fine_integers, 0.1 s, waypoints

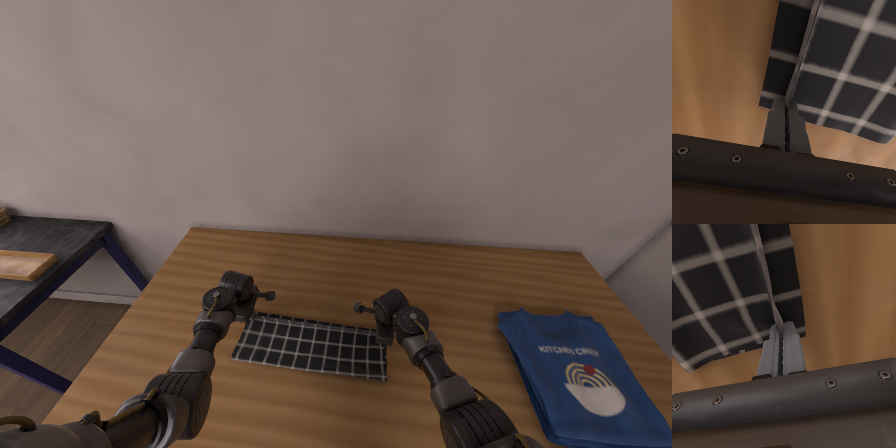R 541 -86 825, 9 1 -100, 100 -3 9, 2. L 555 353 824, 10 4 -99, -100 2 -10, 2. Base. Head 7 41. Camera 133 10 1649, 75 9 -66, 12 -99 0
54051,-8609,82467,22104,21496,1204,196,55499,35310,82412,-21353,21668,-607,192,0,0,0,1216,7214

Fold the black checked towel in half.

54476,-8540,82549,22112,21507,1192,2596,55921,35370,82487,-21361,21672,-585,2592,-22,0,-3,1253,7224
